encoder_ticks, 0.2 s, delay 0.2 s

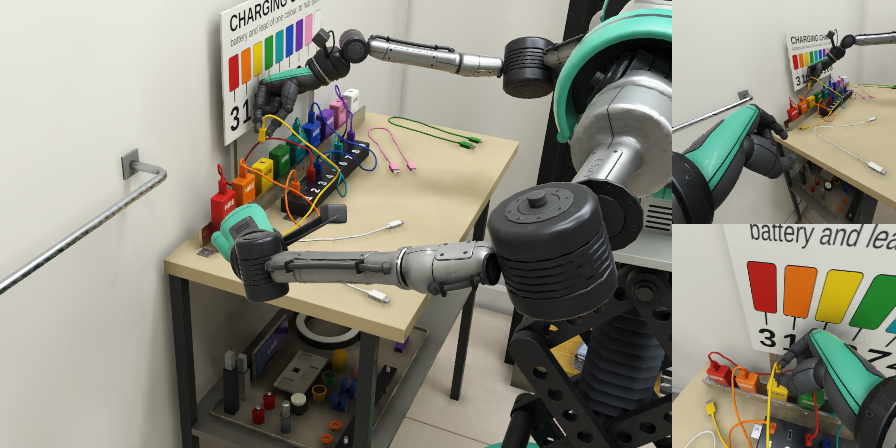R joints 53 27 -44 73 52 -46 41, 670 -87 157, 10 56 -82, 99 -7 7, 0, tips 13 37 124, 16 58 126, 7 46 62, -10 43 55, -22 42 50. L joints 26 84 -45 97 163 -41 -69, 455 297 163, 6 -62 -78, -79 45 -42, 15, tips 15 -26 124, 15 -68 125, 6 -43 74, -10 -40 66, -21 -39 59. Torso joints 309. Base. Camera 15 1126 744, 33 -80 -50, -91 -40 4
2650,2356,1544,2879,2642,1520,2517,0,13,37,124,16,58,126,7,46,62,-10,43,55,-22,42,50,2345,3001,1532,3148,3899,1584,1265,15,15,-26,124,15,-68,125,6,-43,74,-10,-40,66,-21,-39,59,309,0,0,2048

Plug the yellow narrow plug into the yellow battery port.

2626,2346,1546,2852,2654,1562,2492,0,20,50,119,18,44,121,7,46,62,-11,43,56,-22,42,50,2345,3001,1532,3148,3900,1583,1265,15,15,-26,124,15,-68,126,6,-43,74,-10,-40,66,-21,-39,59,309,0,0,2048
